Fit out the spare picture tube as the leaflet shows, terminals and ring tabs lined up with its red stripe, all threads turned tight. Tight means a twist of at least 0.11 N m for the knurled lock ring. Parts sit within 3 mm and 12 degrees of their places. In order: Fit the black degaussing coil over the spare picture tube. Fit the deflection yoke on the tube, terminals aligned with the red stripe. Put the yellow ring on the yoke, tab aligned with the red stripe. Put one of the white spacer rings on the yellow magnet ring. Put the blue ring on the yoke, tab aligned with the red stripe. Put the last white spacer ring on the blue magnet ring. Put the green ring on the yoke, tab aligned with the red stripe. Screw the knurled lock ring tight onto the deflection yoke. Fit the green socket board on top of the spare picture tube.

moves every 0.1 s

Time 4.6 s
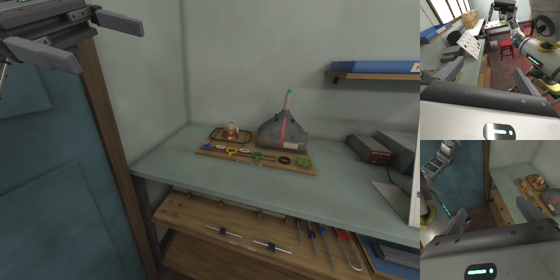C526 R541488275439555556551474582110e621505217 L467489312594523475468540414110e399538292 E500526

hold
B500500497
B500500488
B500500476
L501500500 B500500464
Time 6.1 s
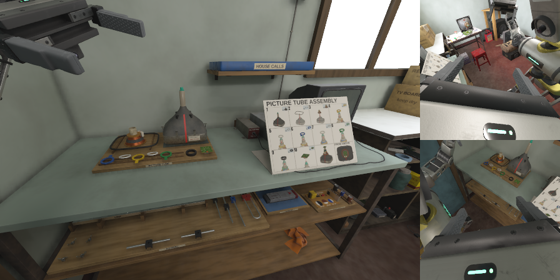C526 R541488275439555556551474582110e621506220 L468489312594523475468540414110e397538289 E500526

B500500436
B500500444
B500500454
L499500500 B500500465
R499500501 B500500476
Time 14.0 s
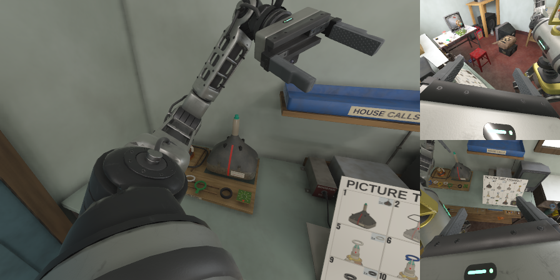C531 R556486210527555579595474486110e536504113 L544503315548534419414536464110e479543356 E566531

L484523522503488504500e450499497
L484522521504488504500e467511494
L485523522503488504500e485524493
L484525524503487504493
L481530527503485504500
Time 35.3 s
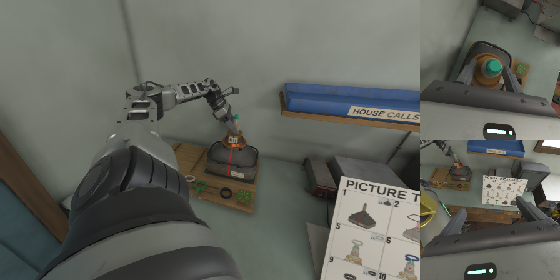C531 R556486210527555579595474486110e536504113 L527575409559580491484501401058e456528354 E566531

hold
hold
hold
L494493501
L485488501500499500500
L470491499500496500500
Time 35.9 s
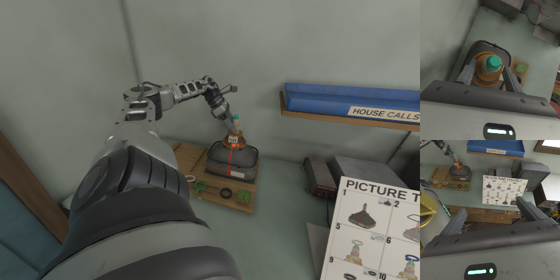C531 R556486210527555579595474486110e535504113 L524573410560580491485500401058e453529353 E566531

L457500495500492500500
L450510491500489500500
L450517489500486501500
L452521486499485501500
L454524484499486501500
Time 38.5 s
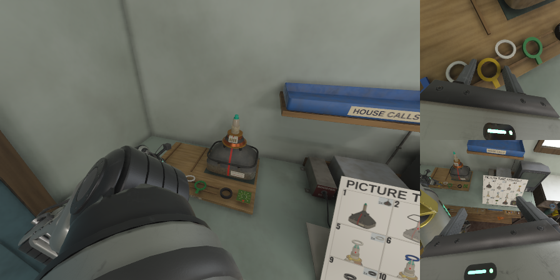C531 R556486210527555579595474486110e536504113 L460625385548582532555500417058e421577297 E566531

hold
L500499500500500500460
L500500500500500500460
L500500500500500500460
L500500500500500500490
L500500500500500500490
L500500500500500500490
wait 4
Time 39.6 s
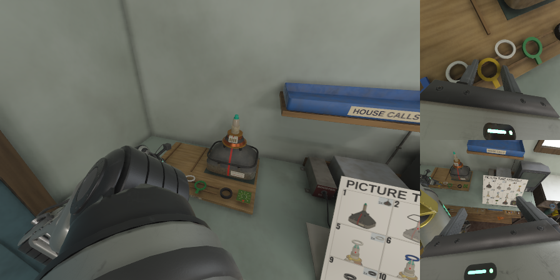C531 R556486210527555579595474486110e536504113 L460624385548582532555500416050e421577297 E566531

L501488501
L503475501
L507463502
L512455505
L517451507e501494518
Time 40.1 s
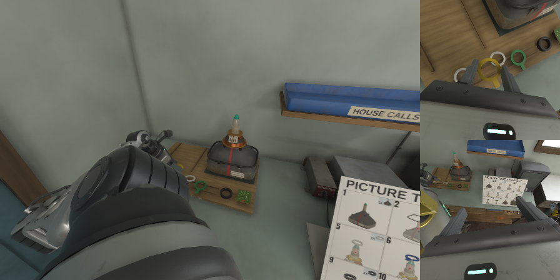C531 R556486210527555579595473486110e536504113 L464607387548582532555500416050e418573300 E566531

L521451508e507500522
L524453509e507495526
L526455510
L528456511
L530457511
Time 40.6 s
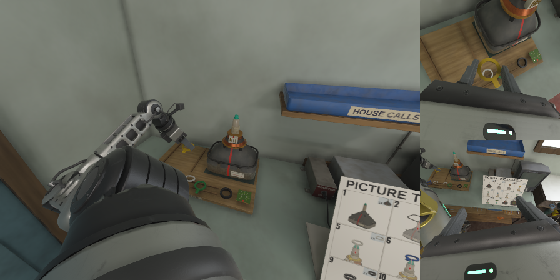C531 R556486210527555579595474486110e536504113 L477582392548582532555500416050e421568314 E566531

L532459512
L534461513
L536462514
L537464514
L538467515
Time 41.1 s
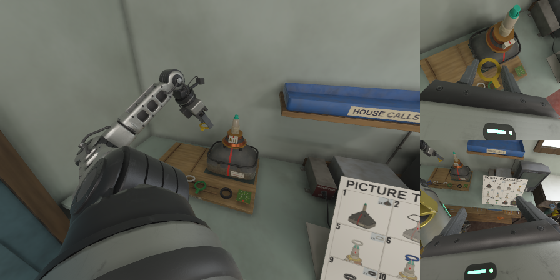C531 R556486210527555579595473486110e536504113 L497562399548582531555500416050e429555333 E566531

L540469515500499500500
L543473516
L545479517
L544490517
L540500516
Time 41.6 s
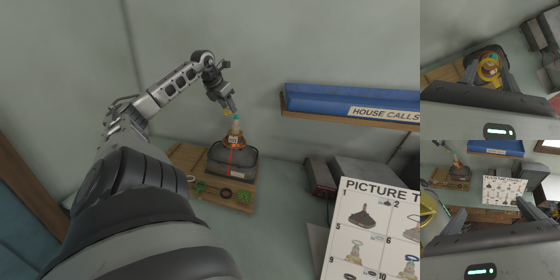C531 R556486210527555579595473486110e536504113 L518551408547582531556500417050e443538348 E566531

L528507511
L516511506
L506509503
hold
hold
hold
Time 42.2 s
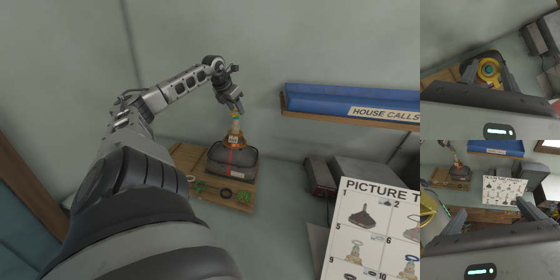C531 R556486210527555579595473486110e536504113 L526555411548582532556500417050e447534351 E566531

L501508499
L503518499501500499500
L502527500
L501530500
L500527500
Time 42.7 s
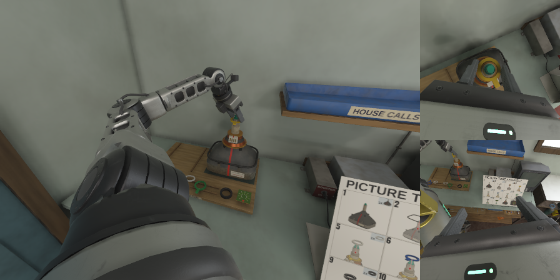C531 R556486210527555579595474486110e536504113 L527565411548581533556500417050e445536349 E566531

L500521500
L500518500
L499517500
L499516500e498507498
L500514500
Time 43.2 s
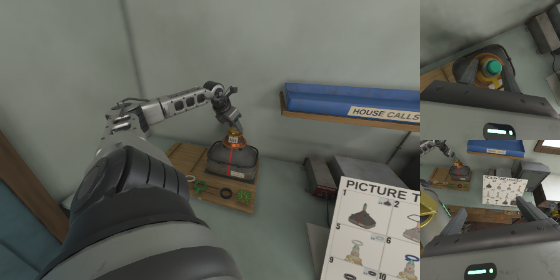C531 R556486210527555579595474486110e536504113 L527575411548581533556500417050e444539349 E566531

L501507500
hold
hold
L500500500500500500512
hold
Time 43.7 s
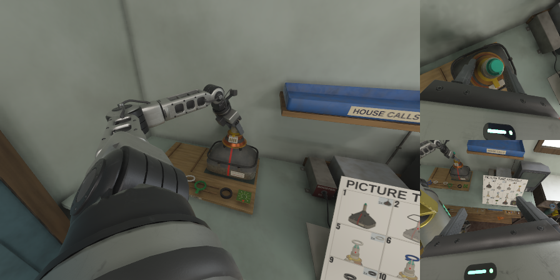C531 R556486210527555579595474486110e536504113 L527577411548581533556500417061e444539349 E566531

hold
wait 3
L495492497
L489485493
L477487486499497501500
L465495480498494502500
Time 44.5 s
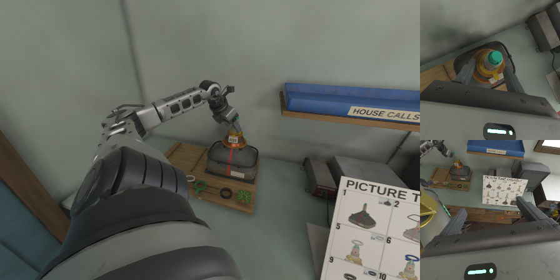C531 R556486210527555579595474486110e535504113 L522573407548582533557500418062e440544346 E566531

L457509478497490504500
L455522479496486505497
L456531482496484505500e476519473
L458535483495485505497e479519472
L459537484495485504500e483520472
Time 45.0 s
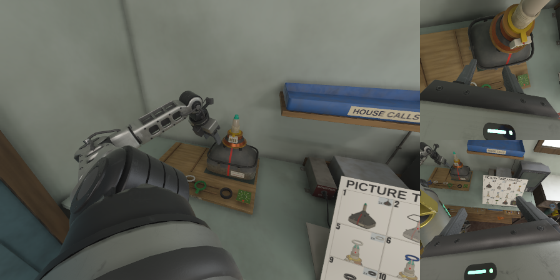C531 R556486210527555579595474486110e536504113 L501582398534586537573500432058e428557332 E566531

L461539485494485504500e487523472
L463541486494485504500e489520473
L465541487495485504500
L469541488495486503500
L474539490495488502500
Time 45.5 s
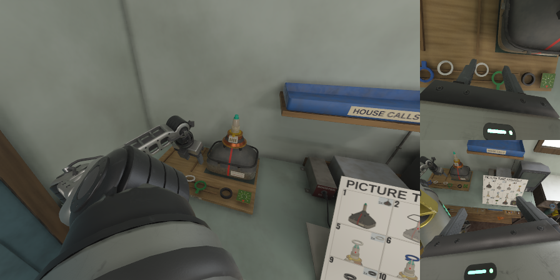C531 R556486210527555579595474486110e535504113 L481603390518592536589500455058e422566318 E566531

L483531494496491502500
L491521497497494501500
L497510499
L499503500
hold
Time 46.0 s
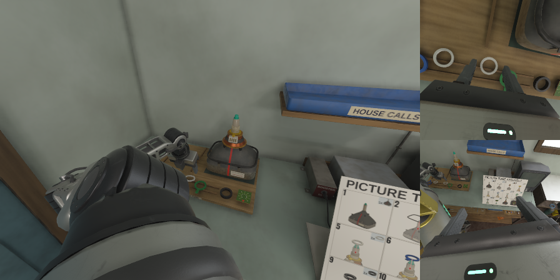C531 R556486210527555579595474486110e536504113 L474615388512594532594499466058e422569314 E566531

hold
L501507500
L502514501501500500500
L502518501
L501519501501500500500
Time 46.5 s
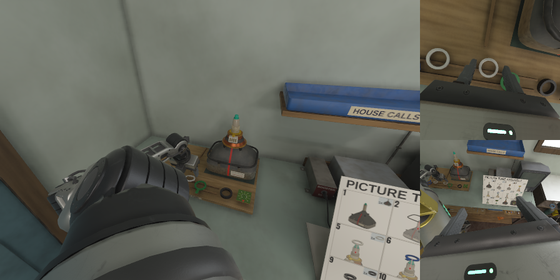C531 R556486210527555579595474486110e536504113 L475621388512594533594500466058e422570314 E566531

L501516501
L500511500
L500506499
hold
hold
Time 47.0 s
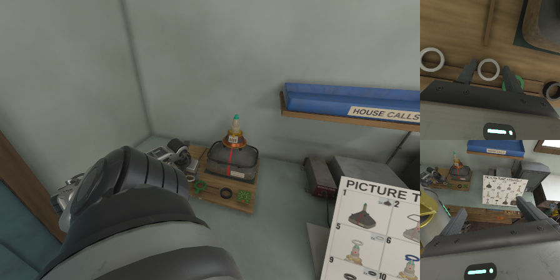C531 R556486210527555579595474486110e536504113 L475626388512593534594500466058e423572313 E566531

L500500500500500500460
L500500500500500500460
L500500500500500500460
L500500500500500500490
L500500500500500500490
L500500500500500500490
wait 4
L501488501501500500500
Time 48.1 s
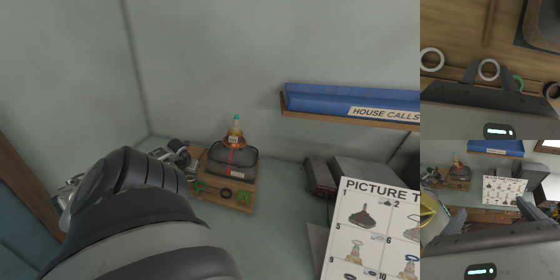C531 R556486210527555579595474486110e536504113 L475625388512593534594500466048e423572313 E566531

L502474501
L505461502502500499500
L509453504503499499500
L513449506503499499500
L516449508503500499500
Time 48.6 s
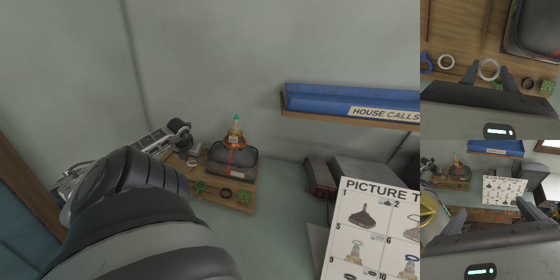C531 R556486210527555579595473486110e536504113 L479605390513592538594500467048e423567317 E566531

L519450509504500499500
L521451510504500499500
L523452511504500499500
L525453512504500498500
L527455513503500498500
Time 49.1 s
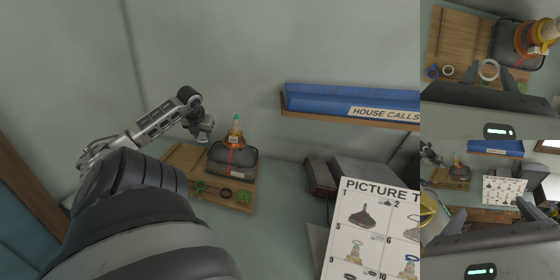C531 R556486210527555579595473486110e535504113 L492576396516588545594500467048e429560332 E566531

L529456514503500499500
L531458515504500499500
L533460516504500499500
L537464517504500498500
L540470518504500498500
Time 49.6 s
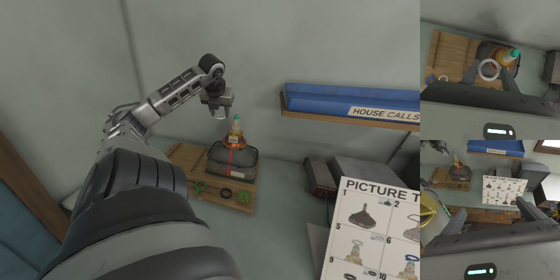C531 R556486210527555579595473486110e536504113 L510555405517585550594500467048e442543347 E566531

L541483519504500499500
L539495518504500499500
L529506513503500499500
L516511508
L506509503
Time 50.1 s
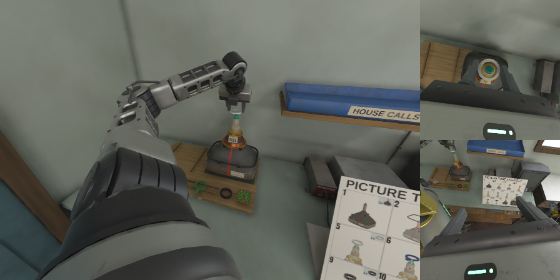C531 R556486210527555579595473486110e535504113 L525554412518582554595501467048e452529353 E566531

hold
hold
L500500500
L500501500
L502508500
L503517500501500499500
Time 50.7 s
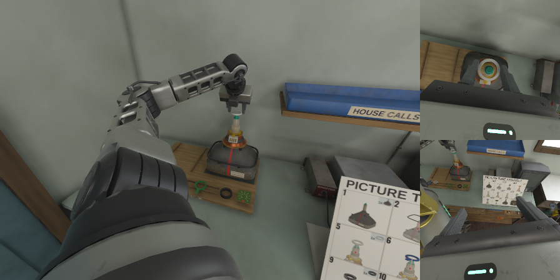C531 R556486210527555579595474486110e536504113 L525556412518582554594501467048e452529353 E566531

L502524500
L500528500
L500526500
L500522500
L500518500
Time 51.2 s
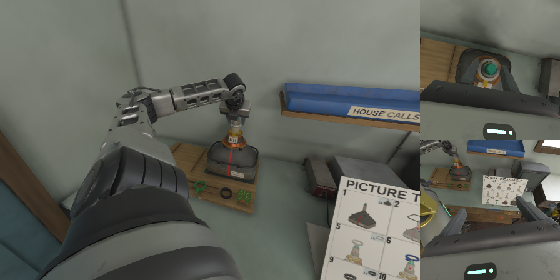C531 R556486210527555579595474486110e536504113 L526569412519581555595500467048e450532352 E566531

L500516500
L500514500
L500512500
L500507500
hold
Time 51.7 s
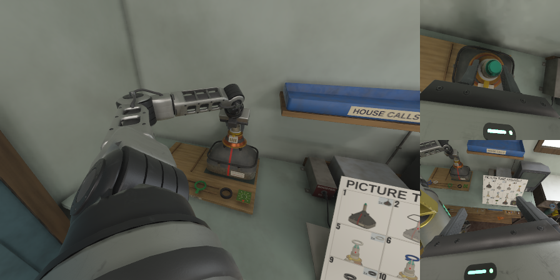C531 R556486210527555579595474486110e536504113 L526576412519581555594500467048e450533352 E566531

hold
hold
L500500500500500500511
hold
hold
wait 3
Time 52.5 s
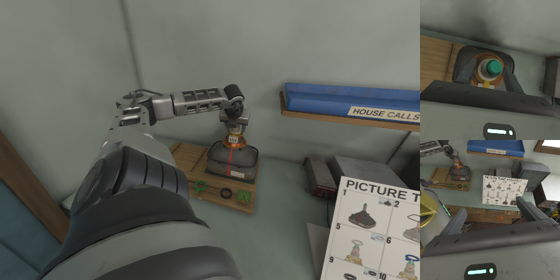C531 R556486210527555579595474486110e536504113 L526576412519581555594500467059e450533352 E566531

L498493496
L496486489
L492483478
L487486469500499500500
L475495470500490500500
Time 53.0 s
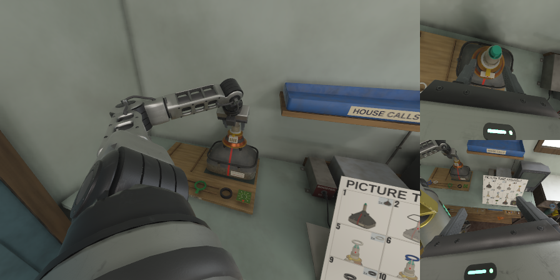C531 R556486210527555579595474486110e535504113 L523570405519581555594500467059e445538349 E566531

L463504477500480500500e484517489
L455511486500474500500
L452515492500472501500
L452517496500471501500
L453519497500471500500
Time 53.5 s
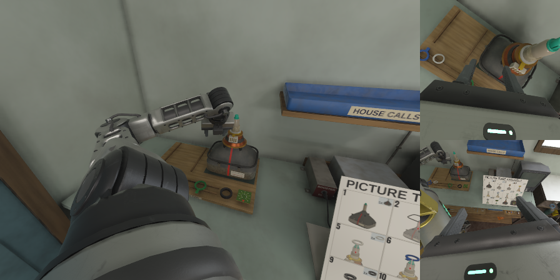C531 R556486210527555579595474486110e535504113 L500575395493581558599500512059e437548343 E566531

L453520498500472500500
L453519498500472500500e489510488
L454519499500472500500e490508489
L454520499500472501500
L455521499499472501500
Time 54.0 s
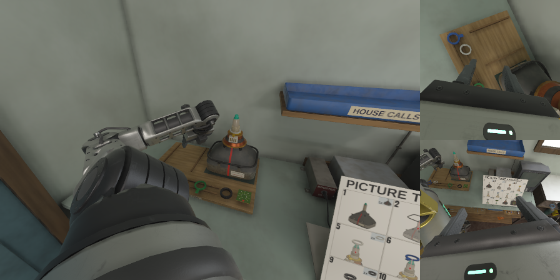C531 R556486210527555579595474486110e535504113 L475585394465581547580500560059e431554336 E566531

L455521500500472500500
L456521500500472500500
L456521500500473500500e494501494
L457522500500473500500e494496496
L457522500500472501500e498500498
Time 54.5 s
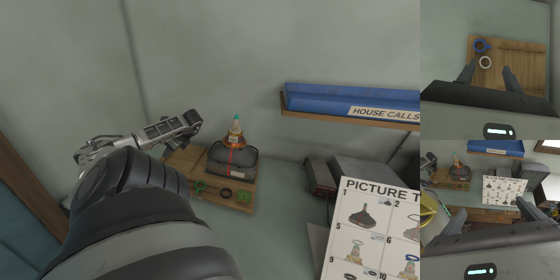C531 R556486210527555579595474486110e535504113 L451597394446581522539500592059e428557332 E566531

L458524500500472501500e501503499
L460525501500473500500e501498502
L463524501501475500500e503498504
L468523501501477500500e506501505
L479520501500483500500e508502506
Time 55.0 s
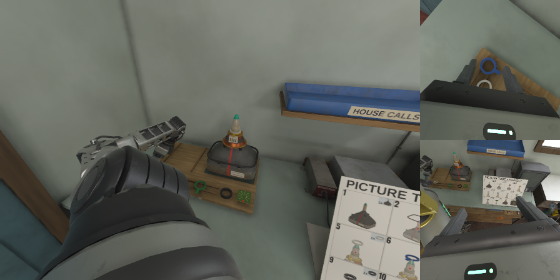C531 R556486210527555579595474486110e536504113 L430610394442581494490500600059e430557333 E566531

L488515500500490500500e505499506
L495508500e502498504
hold
L501500500500500500500
hold
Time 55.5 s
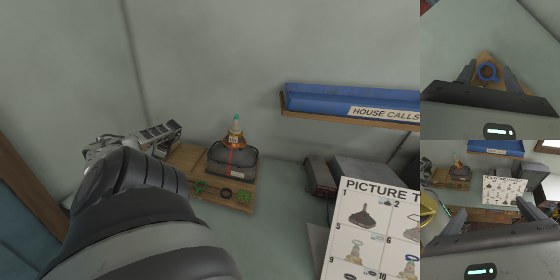C531 R556486210527555579595474486110e535504113 L427614394442581489481500598059e431557335 E566531

L500502500
L501511500
L502521500
L502524500
L501520500
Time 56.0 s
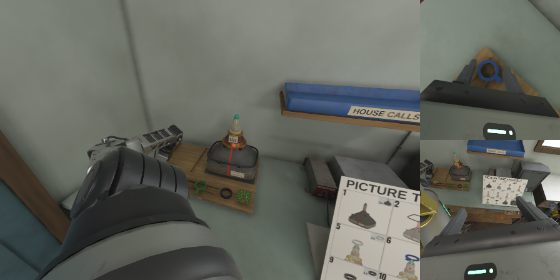C531 R556486210527555579595474486110e535504113 L427622394442581489481500598059e433559336 E566531

L501511500501500500500
hold
hold
L500500499500500500460
L500500499500500500460
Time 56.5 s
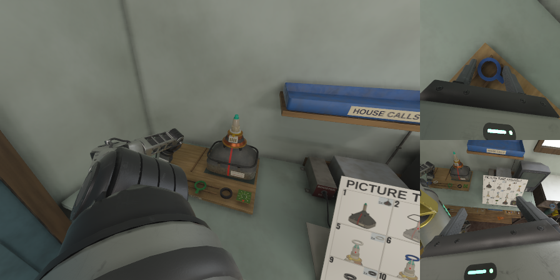C531 R556486210527555579595474486110e535504113 L427625394442581489481499598050e434560336 E566531

L499500500500500500460
L499500500500500500490
L500501500500500500490
L500501500499500500490
hold
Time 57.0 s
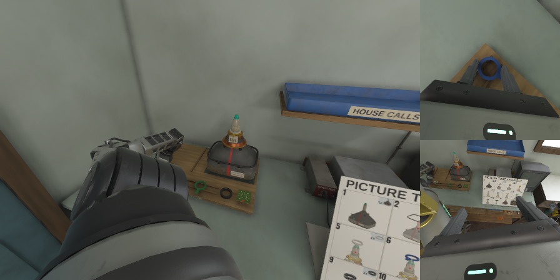C531 R556486210527555579595474486110e535504113 L427624394442581489481500598050e434560336 E566531

L500501500500500500500
hold
hold
hold
L503490501500503500500
L506480501500507500500
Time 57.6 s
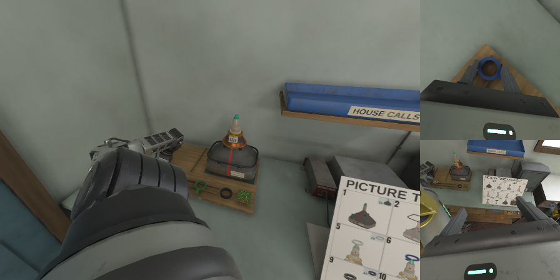C531 R556486210527555579595474486110e535504113 L427624394442581489481500598050e433559335 E566531

L512471503500515500500
L517468503499523500500
L521468505500528500500
L523469505500529500500
L525470505500529501500
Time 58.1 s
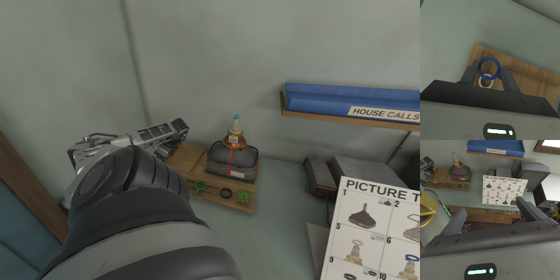C531 R556486210527555579595473486110e535504113 L437607396443581515524499597050e426554331 E566531

L527471505500529501500e493502491
L527472505500529500500e494504491
L528472506500529500500e496505493
L529472506499530500500e498506495
L530473506500530500500e499505496
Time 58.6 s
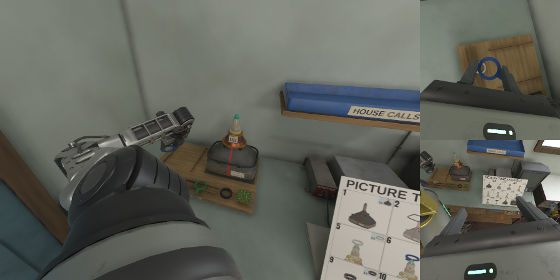C531 R556486210527555579595474486110e535504113 L452591399459581542572500570050e423555327 E566531

L530474505500529500500e501507497
L530474505500529500500e502505499
L531475506500529500500e503502502
L531476506500530500500e506506504
L532476506500530500500e507505506
